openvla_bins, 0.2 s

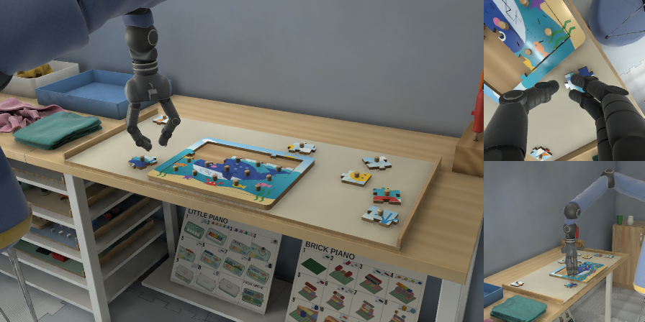R -224 -55 1287, 4 90 43, -96 16 -24, 18, tips 0 -21 177, 15 20 178, -15 19 178. Camera 570, -4 -90 -43

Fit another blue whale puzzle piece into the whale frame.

108 133 135 128 154 139 30 128 128 128 128 128 128 128 128 128
